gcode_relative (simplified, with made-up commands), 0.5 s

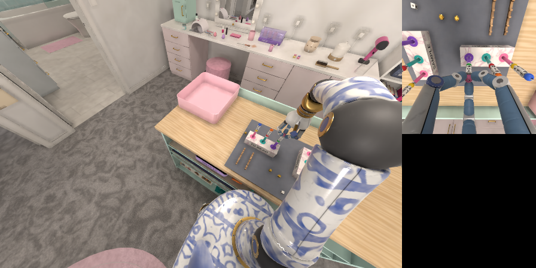R 520 53 185, 2 -1 -100, 51 86 0, 11, tips 0 -13 146, 11 6 146, -12 7 146. Base. Camera 0 190 716, 47 31 -83, 55 -83 0

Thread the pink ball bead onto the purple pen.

G91 G1 X0.0 Y0.3 Z-4.5 A0.0 B0.0 C0.0 S0.0
M100 (thumb) 0.0 -2.1 0.7
M100 (index) 3.2 2.3 1.7
M100 (middle) -2.6 1.7 2.4
